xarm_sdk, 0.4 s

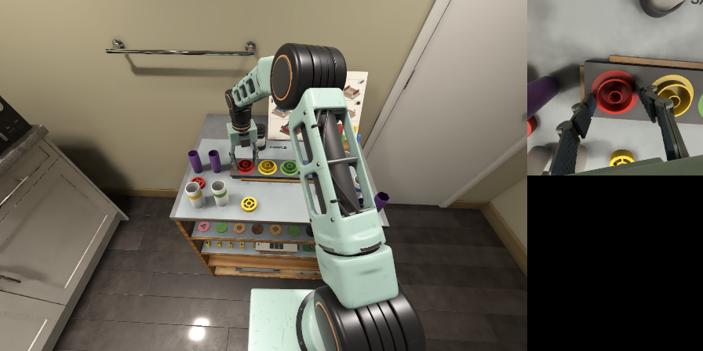R 581 220 57, -1 0 -100, 31 -95 0, 68. Base. Camera -3 136 685, 64 1 -77, 2 -100 0
arm.set_servo_cartesian([581.0, 220.5, 56.9, -179.8, 0.4, 18.0])
arm.set_gripper_position(422)
base.move(0.0, 0.0, 0.0)

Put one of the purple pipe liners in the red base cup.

arm.set_servo_cartesian([580.9, 220.9, 74.0, -179.8, 0.4, 18.3])
arm.set_gripper_position(421)
base.move(0.0, 0.1, 0.0)
